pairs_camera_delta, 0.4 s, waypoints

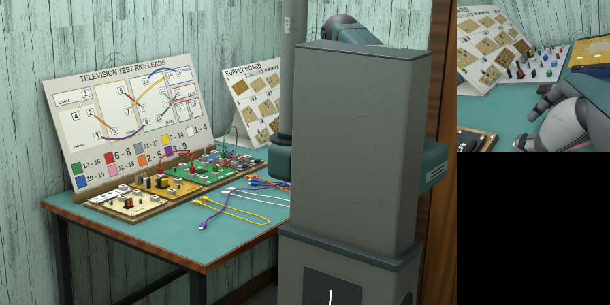R 186 21 2062, -66 37 65, 61 -24 76, 12, tips 15 28 125, 15 66 126, 6 44 74. Base. Camera 698, 0 -95 -31

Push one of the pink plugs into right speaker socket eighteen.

position x=-11 y=+26 z=+3 rotation rx=+0.4 ry=-1.0 rz=-0.3 grip=+1 thumb thumb_x=+0 thumb_y=+0 thumb_z=+0 index index_x=+0 index_y=+0 index_z=+0 middle middle_x=+0 middle_y=+0 middle_z=+0 | base forward=+0 left=+0 turn_left=+0.0
